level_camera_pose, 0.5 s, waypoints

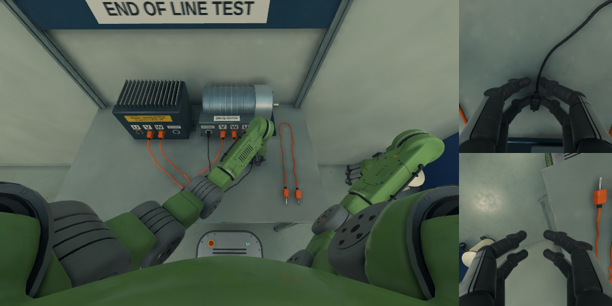R 490 649 239, 0 100 0, -95 0 30, 26, tips 18 -21 146, 18 21 146, -18 21 146, -18 -21 146. L 112 759 391, 1 100 4, -100 1 -1, 12, tips 19 13 147, 18 -15 147, -18 -14 148, -18 15 147. Base. Head 0 61. Camera 775, 0 87 49, 100 0 0
R623662310500600500405500530026t500500500i500500500m500500500r500500500 L528690348501600504400501499012t500500500i500500500m500500500r500500500 B500500500 E500500

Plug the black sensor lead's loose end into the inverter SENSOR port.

R622662310500600500405500530026i500501500m500501500r500499500 L528689348500600504400500499000t500490500i500509499r500499500
